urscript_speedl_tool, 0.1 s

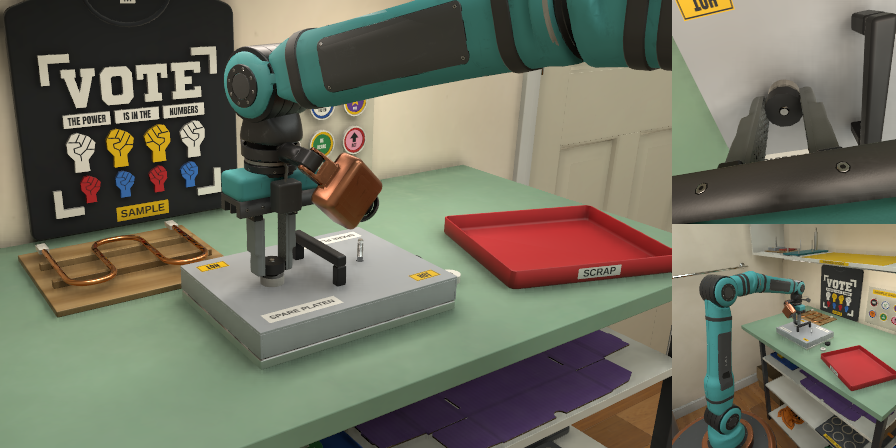R -74 358 852, 0 100 0, 81 0 59, 29. Camera 432, 1 34 94, 100 -2 0

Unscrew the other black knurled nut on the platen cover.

speedl(in_tool([-0.004, 0.002, -0.001, 0.00, 0.01, 1.89]), a=5)
rq_move(161)
